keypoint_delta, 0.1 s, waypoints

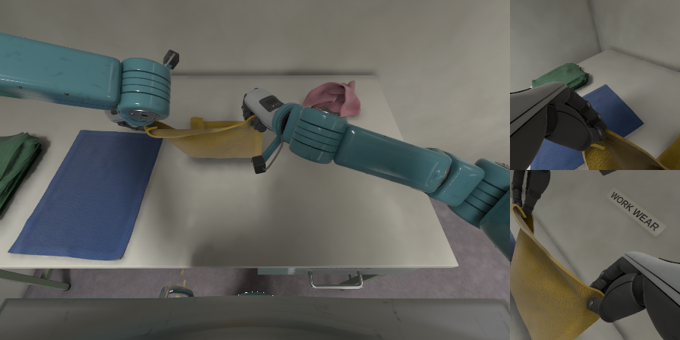R -7 392 378, -20 90 38, -42 -43 80, 0, tips 12 45 122, 20 54 125, 4 57 125. L -244 391 379, 5 91 40, 99 0 -14, 0, tips 13 -43 123, 21 -51 124, 4 -56 126. Base. Head 0 57. Camera 1424, 0 84 54, 100 0 0

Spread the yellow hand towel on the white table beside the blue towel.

R496549462507505485506508485t507524488i500481491m500490496 L499553456500501498500501498t505472486i498516491m501510493 B500500500 E500498
